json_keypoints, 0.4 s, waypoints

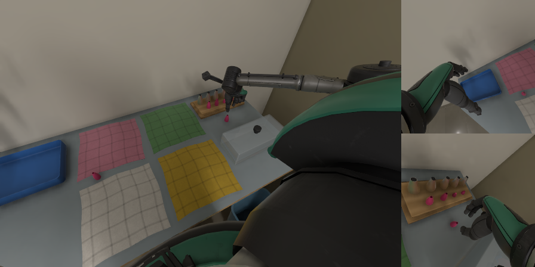R 454 -492 96, -1 0 -100, 44 -90 -1, 33, tips 15 23 124, 24 71 125, 6 71 126, -10 40 66, -21 39 60. L 545 240 359, 0 0 -100, -100 0 0, 96, tips 15 12 123, 21 -106 124, 4 -106 125, -13 -107 122, -28 -104 102. Base. Head -36 49. Camera 78 -45 578, 51 -38 -77, -58 -81 2
{"right": {"points": [456.2, -491.5, 215.6, 443.0, -467.9, 95.8, 466.0, -515.4, 95.5], "thumb": [14.7, 22.8, 124.3], "index": [24.0, 70.6, 125.4], "middle": [6.2, 70.5, 125.5], "ring": [-9.8, 40.1, 66.1], "little": [-21.1, 38.8, 59.7]}, "left": {"points": [545.4, 240.3, 479.3, 487.0, 240.4, 359.5, 603.0, 240.3, 359.1], "thumb": [15.1, 12.0, 123.1], "index": [21.1, -105.7, 124.2], "middle": [4.0, -106.2, 125.3], "ring": [-12.6, -106.9, 121.5], "little": [-28.1, -104.4, 102.2]}, "base": [0.0, 0.0, 0.000], "head": [-0.621, 0.848]}

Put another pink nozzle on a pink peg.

{"right": {"points": [457.8, -489.9, 175.3, 444.9, -467.0, 55.3, 468.2, -514.1, 55.3], "thumb": [14.9, 22.7, 124.3], "middle": [6.2, 70.6, 125.5], "ring": [-9.8, 40.0, 65.9], "little": [-21.3, 39.2, 59.3]}, "left": {"points": [545.8, 240.6, 444.1, 487.4, 240.6, 324.3, 603.4, 240.6, 323.9]}, "base": [0.2, -0.1, 0.000]}
